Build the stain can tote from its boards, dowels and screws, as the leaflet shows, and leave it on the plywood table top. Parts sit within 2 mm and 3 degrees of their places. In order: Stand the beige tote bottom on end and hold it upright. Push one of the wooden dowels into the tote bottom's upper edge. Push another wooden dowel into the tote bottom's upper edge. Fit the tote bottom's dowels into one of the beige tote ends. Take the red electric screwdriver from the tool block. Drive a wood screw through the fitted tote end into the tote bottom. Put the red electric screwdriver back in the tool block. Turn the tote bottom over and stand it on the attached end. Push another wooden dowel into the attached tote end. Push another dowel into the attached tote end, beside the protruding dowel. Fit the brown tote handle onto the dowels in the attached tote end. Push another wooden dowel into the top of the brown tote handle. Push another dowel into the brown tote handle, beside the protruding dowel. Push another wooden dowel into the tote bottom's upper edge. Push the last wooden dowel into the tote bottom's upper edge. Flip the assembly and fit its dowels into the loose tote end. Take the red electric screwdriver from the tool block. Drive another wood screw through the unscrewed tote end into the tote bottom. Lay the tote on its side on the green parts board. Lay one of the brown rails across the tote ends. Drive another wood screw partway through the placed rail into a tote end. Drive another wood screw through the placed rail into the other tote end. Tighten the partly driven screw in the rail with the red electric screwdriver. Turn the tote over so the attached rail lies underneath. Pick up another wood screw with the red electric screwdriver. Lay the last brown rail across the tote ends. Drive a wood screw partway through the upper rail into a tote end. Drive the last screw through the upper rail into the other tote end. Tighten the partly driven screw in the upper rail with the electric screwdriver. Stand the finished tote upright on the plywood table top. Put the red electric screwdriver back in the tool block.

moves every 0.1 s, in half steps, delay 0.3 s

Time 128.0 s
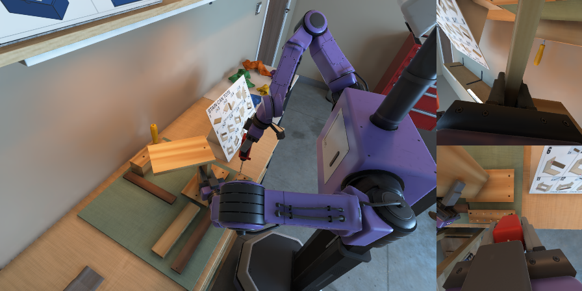C544 R538665413474596508532501595046e587567469 L499681395466500594406500466020e518605308

R494520501502500500500
R494524501
R496520499
R498514500
R500512500
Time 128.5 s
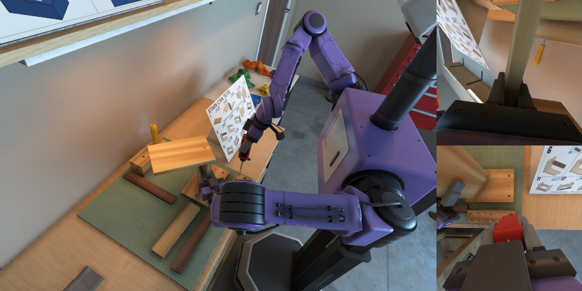C544 R538667413474596508532500595046e586567469 L499681395466500594406500466020e518605308

R500508502500500500500
R500508502
R500502502
R500496502
R500488502
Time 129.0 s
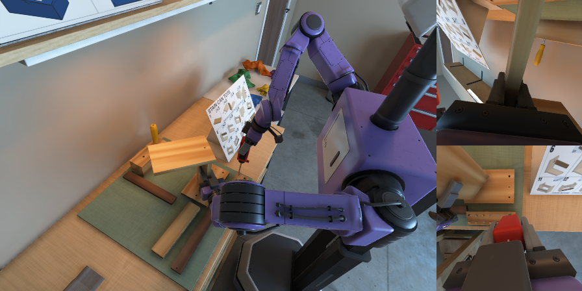C544 R538669412473596509532500595046e584568468 L499681395466500594406500466020e518605308

R500478500
R500470500
R500468500
R498466500e517490506
R498464500e517492506
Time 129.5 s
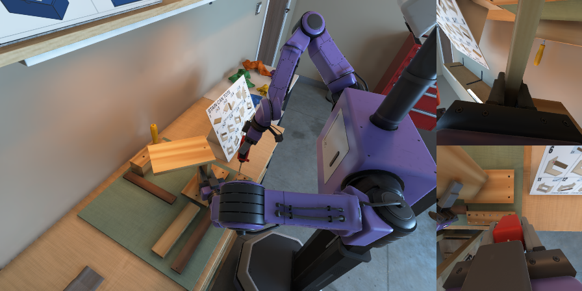C544 R538668413473596509532500595046e586567468 L499681395466500594406500466020e518605308

R498464500e517492506
R498470500
R498478500
hold
hold
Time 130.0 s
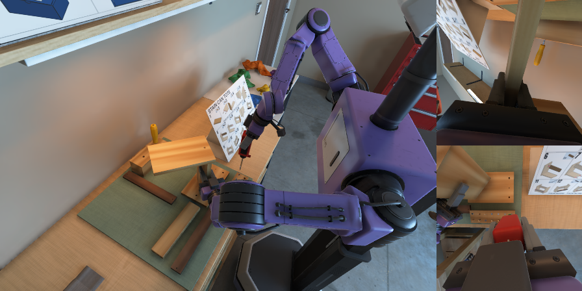C544 R538661413473596509532500595046e589565469 L499681395466500594406500466020e518605308

hold
R498528502
R500552500
R500550500
R500526500
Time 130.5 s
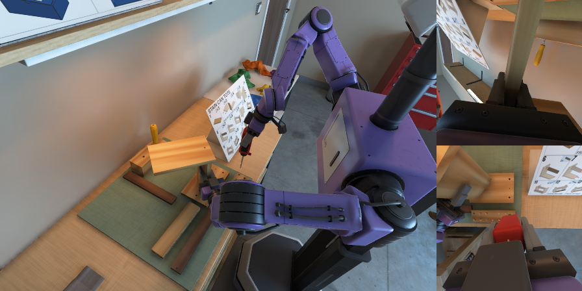C544 R538658413473596509532500595046e591564469 L499681395466500594406500466020e518605308

hold
hold
hold
hold
R505508497e496508501
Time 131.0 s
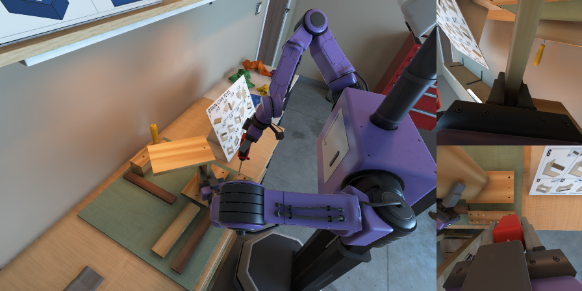C544 R538666413473596509532500595046e587566468 L499681395466500594406500466020e518605308

R509518496
R509522496
R504518499
R500514500
R500512500
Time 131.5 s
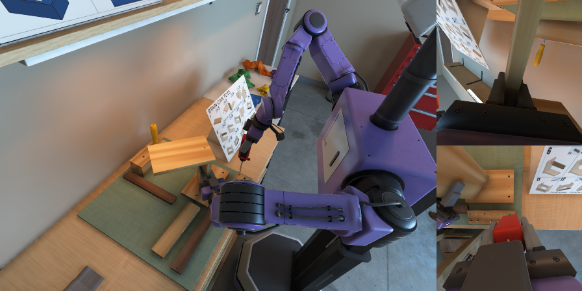C544 R538667412473596509532500595046e586567468 L499681395466500594406500466020e518605308

R498508500
hold
R500502502
R500494502
R500486502
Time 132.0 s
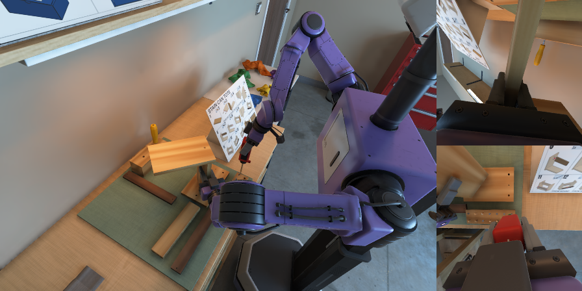C544 R539669412473596509532500595046e585567468 L499681395466500594406500466020e518605308

R498478502
R498470500
R498468500
R498464500e519490506
R498464500e519492508
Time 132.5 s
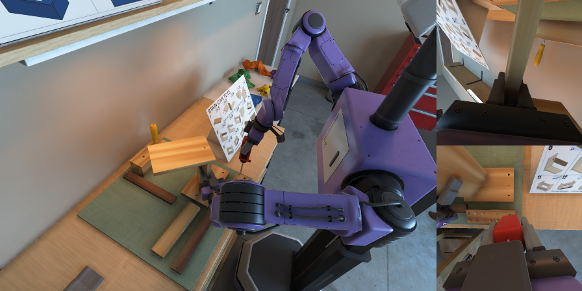C544 R539668412473596509532500595046e586566468 L499681395466500594406500466020e518605308

R500466500
R500470500
R500480500
hold
hold
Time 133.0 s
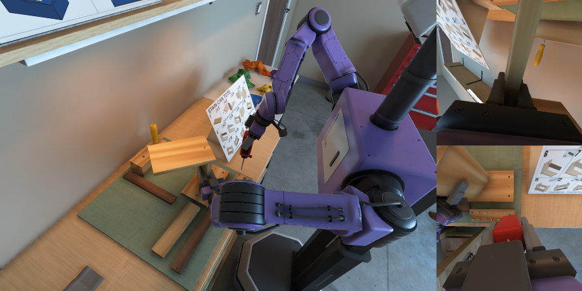C544 R539661412473596509532500595046e590564469 L499681395466500594406500466020e518605308

hold
R498526500
R498550500e469518491
R500550500e471518494
Re484512497
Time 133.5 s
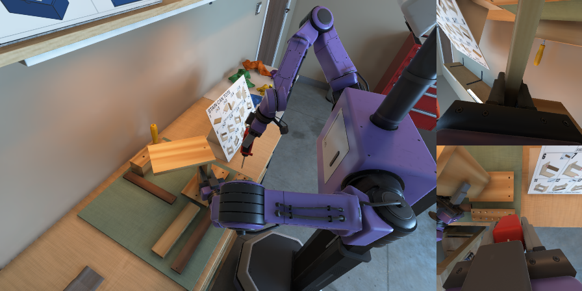C544 R539658412473596509532500595046e591563469 L499681395466500594406500466020e518605308

hold
hold
hold
hold
R496510501500500502500
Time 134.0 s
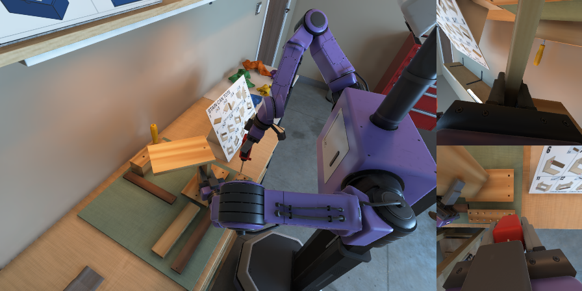C544 R539665412473596509532500595046e587566468 L499681395466500594406500466020e518605308

R493518503
R495524503
R496518501
R500516500
R500512500
R500508500
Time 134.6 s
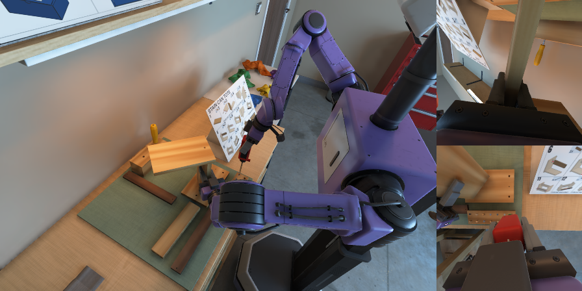C544 R538668412472596509532500595046e586567468 L499681395466500594406500466020e518605308

R498506500500500500500
R498500500
R498492500
R498482500
R500474500e515494505
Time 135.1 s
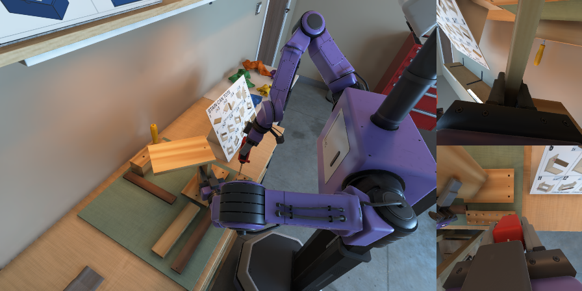C544 R539670412472596509532500595046e584567467 L499681395466500594406500466020e518605308

R500470500e517492508
R500468502e519492506
R498466502e520488504
R498464500e520488504
R498466500e520488504
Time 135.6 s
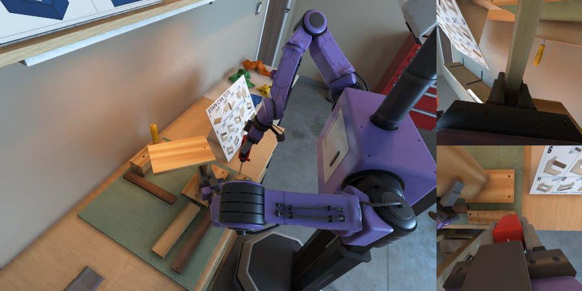C544 R539667412472596509532500595046e586566468 L499681395466500594406500466020e518605308

R498470500e516490501
R500480500e512494501
hold
hold
R498498500
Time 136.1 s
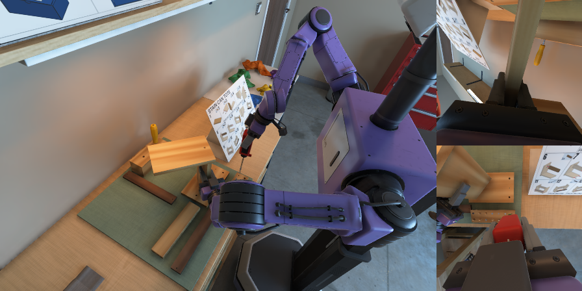C544 R538659412472596509532500595046e591564469 L499681395466500594406500466020e518605308

hold
R496494499
R483474494
R468446489
R450420483e504482482
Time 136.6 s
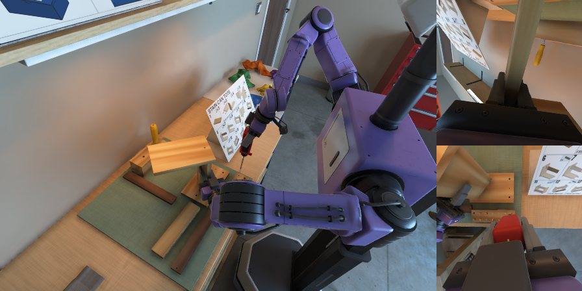C544 R538658412472596509532500595046e591563469 L499681395466500594406500466020e518605308

R442404477e500480480
R436398476e495482474
R436398476e493480468
R436398476e489480465
R436398476e486480462
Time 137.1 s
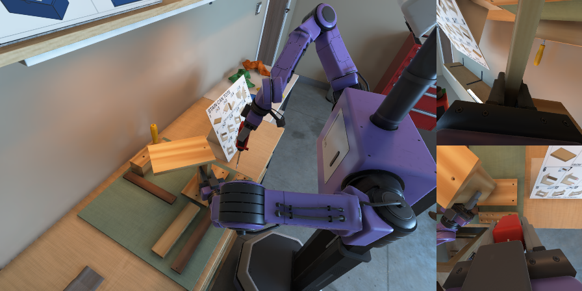C544 R532647410473596509532500595046e592560467 L499681395466500594406500466020e518605308

R434396475e483482457
R434398475e479486455
R434398475e476488450
R432400475e473490445
R430402475e468492438
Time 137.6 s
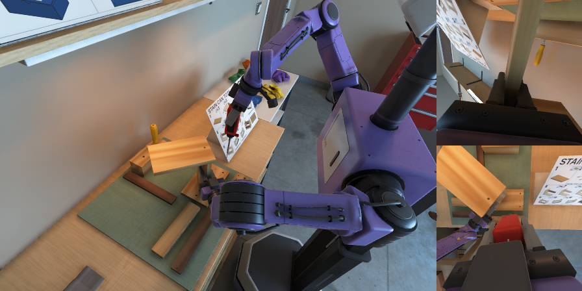C544 R518624404473596509532500595046e589556459 L499681395465500594406500465020e518605308

R428412474e463498433
R436446476e463506443
R447482480
R468506489
hold
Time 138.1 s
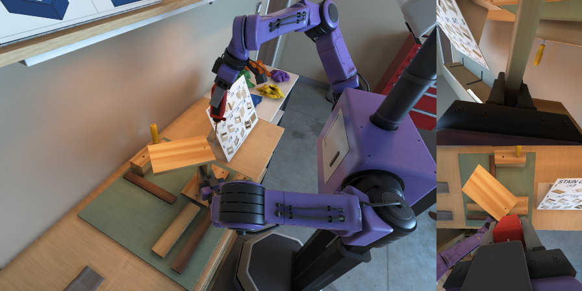C544 R503603399473596509532500595046e583554446 L499681395465500594406500465020e518605308

hold
hold
hold
R498508502
R498518502
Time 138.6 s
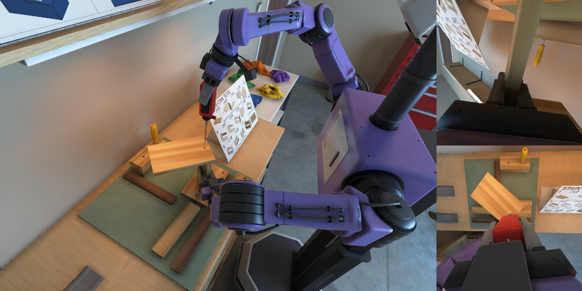C544 R496601396473596509532500595046e579556441 L499681395465500594406500465020e518605308

R500522502
R500520502
R500518500
R500518502
R500520500
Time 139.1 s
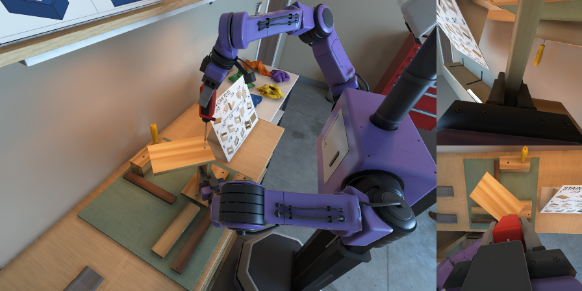C544 R496604396472596509532500595046e578556442 L499681395465500594406500465020e518605308

R500522502
R498520500 L498506500
R498514500
R498510500
R498512502e495506505
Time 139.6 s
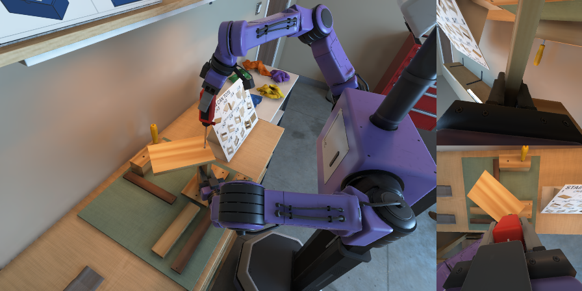C544 R496608396472596509532500595046e578557442 L499681395465500594406500465020e518605308

Re495508505
hold
hold
R496514501
hold
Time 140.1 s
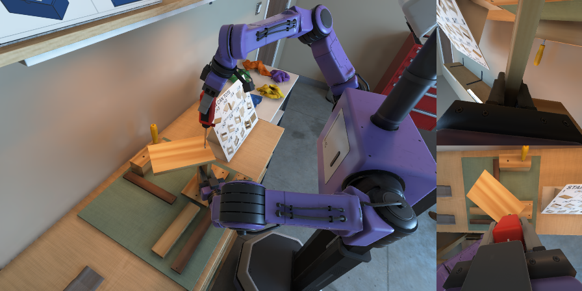C544 R497609396472596509531500595046e578557443 L499681395466500594406500466020e518605308

hold
hold
hold
R496518501 L496508499
R496522501
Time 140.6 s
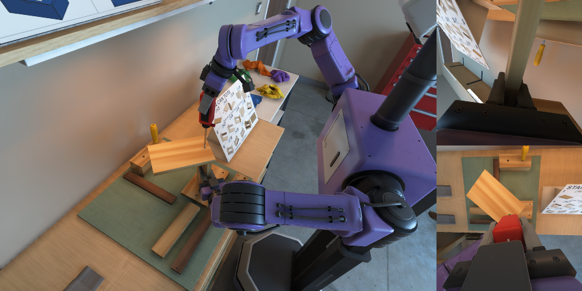C544 R496610396472596509531500595046e578558443 L499681395466500594406500466020e518605308

R496526501
R496528501
hold
R491528502
R491530502
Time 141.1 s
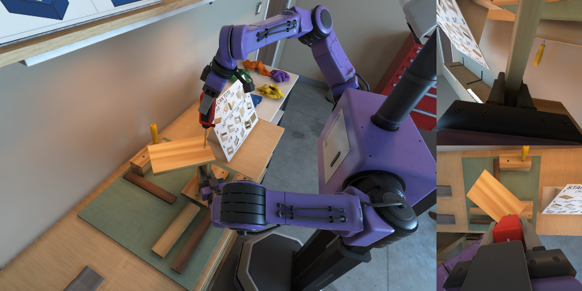C544 R497610396471595509531500595046e578558443 L499681395466500594406500466020e518606308

hold
hold
hold
R491528502
R492528500
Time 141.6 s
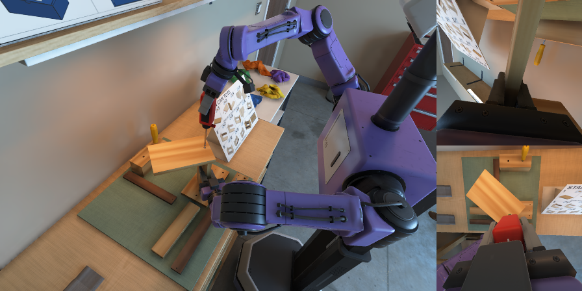C544 R497610396471595509531500595046e578558443 L499681395466500594406500466020e518606308

hold
R494528501
R493528503
R493528503
hold
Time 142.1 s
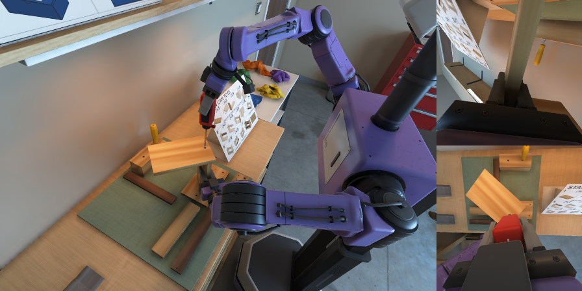C544 R497611396471595509531500595046e578558443 L499681395466499594406500466020e518606308

R491528502
hold
R493528503
hold
hold
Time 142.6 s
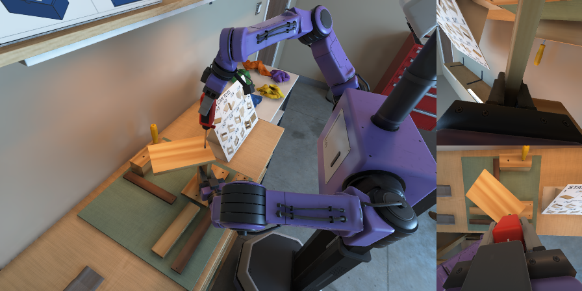C544 R497611396471595509531501595046e578558444 L499681395466499594406500466020e518606308

hold
hold
hold
R494524501
hold
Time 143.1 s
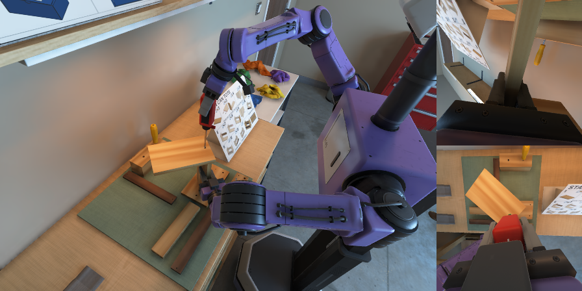C544 R497612396471595509531501595046e578558444 L499681395466499594406500466020e518606308

R494524501
R493526503500502498500
hold
R493526503
hold
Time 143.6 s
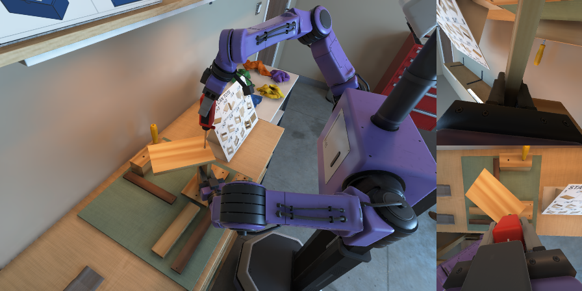C544 R497612396471595509531500595046e577558444 L499681395466499594406500466020e518606308

R493526503
hold
R493526503
hold
R493526503
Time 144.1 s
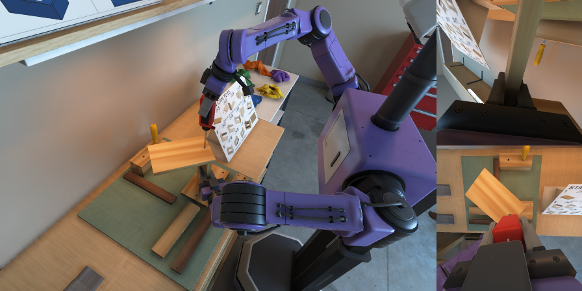C544 R497612396471595509531500595046e577558444 L499681395466499594406500466020e518606308

hold
R493528503
hold
hold
L496506501
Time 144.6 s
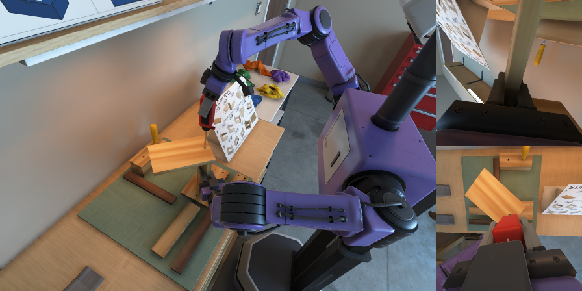C544 R497612396471595509531500595046e577558444 L499681395466499594406500466020e518606308

R494528501
hold
hold
R493528503
hold
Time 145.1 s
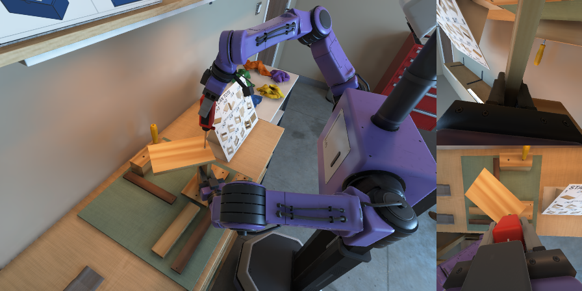C544 R497613396471595509531500595046e577558444 L499681395466499594406500466020e518606308

hold
R493528503
hold
hold
hold
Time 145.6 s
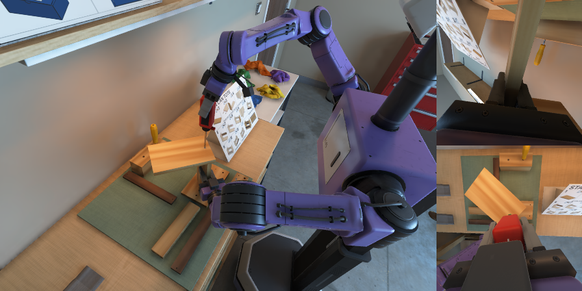C544 R497613396471595509530500595046e577558444 L499681395466499594406500466020e518606308

hold
R493528503 L494506501
R493528503
hold
hold
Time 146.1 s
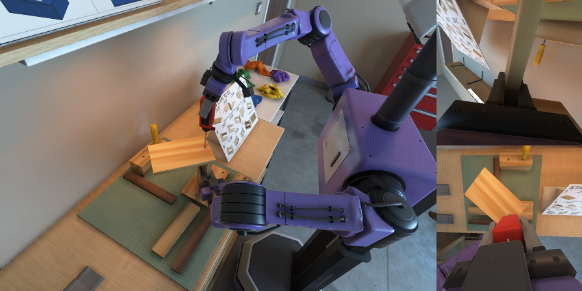C544 R497613396471595509530500595046e577558444 L499681395466499594406500466020e518606308

hold
R493528503
R493528503
hold
hold
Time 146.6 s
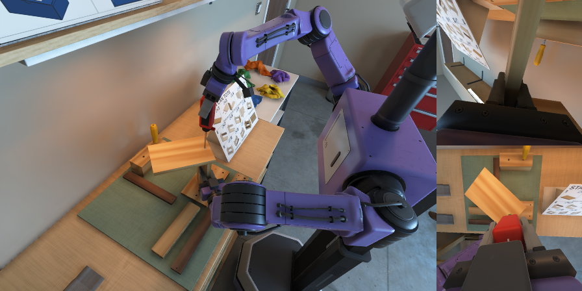C544 R497613396471595509530500595046e577558444 L499681395466499594406500466020e518606308

hold
hold
hold
R493530503
hold
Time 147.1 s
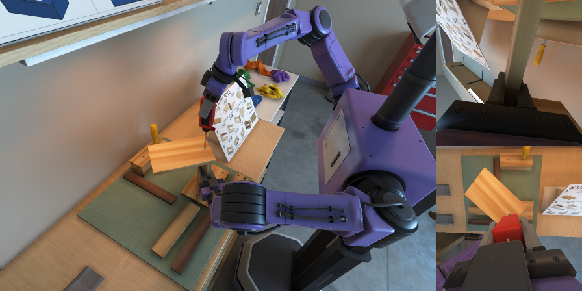C544 R497613396471595509530500595046e577558444 L499681395466499594406500466020e518606308

hold
hold
hold
R491532504
hold
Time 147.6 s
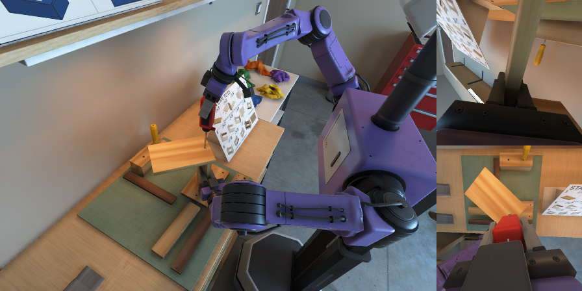C544 R497613396471595509530500595046e577558444 L499681395466499594406500466020e518606308

hold
R493496503e498500498 L496506499
R496468501e504494493 L498504500
R496460501
L500504500
